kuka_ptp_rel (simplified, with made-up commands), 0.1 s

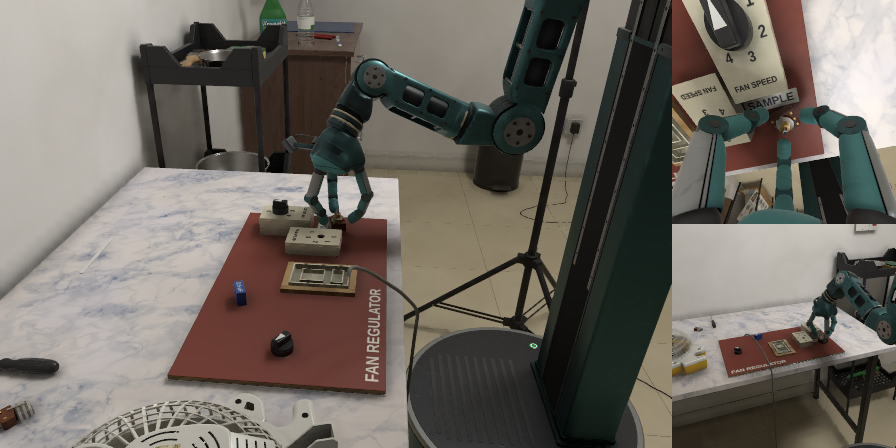R joints -3 0 113 26 -82 142, 423 66 743, 0 0 -100, -71 -70 0, 42, tips 0 -29 152, 25 15 152, -25 15 152. Torso joints 609. Camera 349 942 1186, 8 -88 -47, -100 -9 1

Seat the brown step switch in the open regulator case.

PTP_REL {A1 0.01, A2 0.10, A3 -0.85, A4 0.13, A5 0.43, A6 -0.18}
GRIP(42.7)
